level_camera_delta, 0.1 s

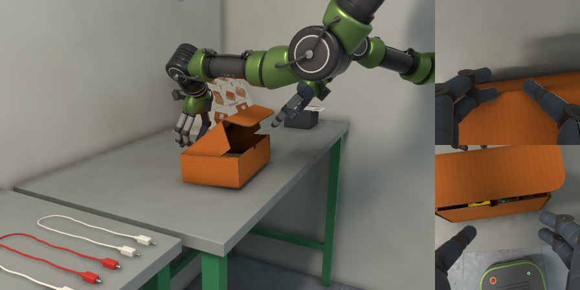R 170 221 1021, -52 79 34, 49 -5 87, 77, tips 0 -48 146, 12 47 146, -12 46 147. L -72 298 1075, -16 98 13, 61 -1 79, 33, tips 0 27 145, 12 -28 147, -12 -18 140. Base. Camera 387, 0 28 96, 100 1 0

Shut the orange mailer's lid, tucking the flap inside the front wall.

R476472505531467494501t500500500m500500500 L508528497502500497515t500502501i500500500m500477511 B500500500
